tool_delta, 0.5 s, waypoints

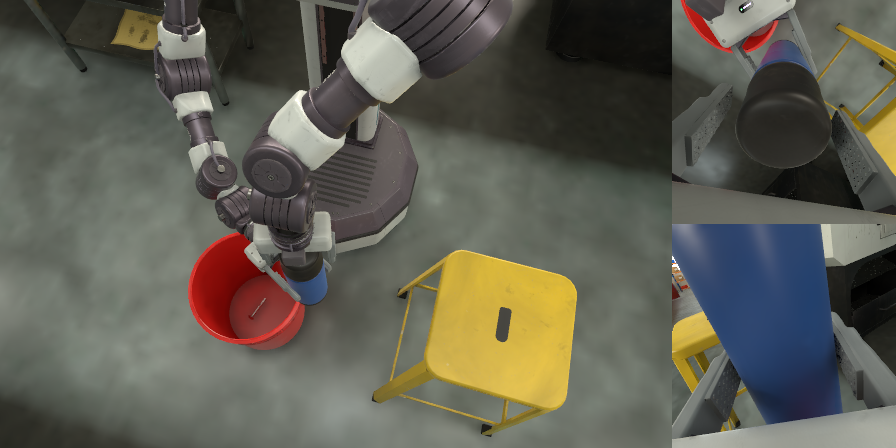R -65 898 235, 70 0 -71, -71 0 -70, 72. L -76 768 247, 0 100 0, 100 0 4, 94. Camera 1604, -2 93 37, 100 2 0

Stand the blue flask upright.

R501500500500500500491 L502498502507510395500
